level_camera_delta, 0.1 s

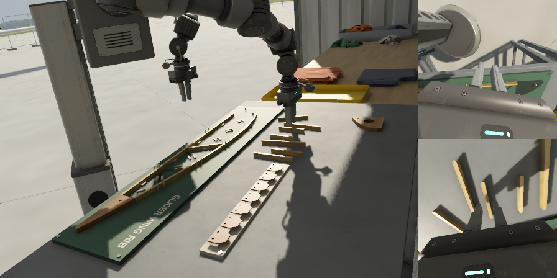R 242 457 1264, 0 100 0, -57 0 -82, 24. L -140 371 1458, 0 100 -1, 75 1 66, 17. Base. Camera 498, -5 36 93, 99 13 0

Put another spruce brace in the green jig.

R500516499500500500499 B500500500
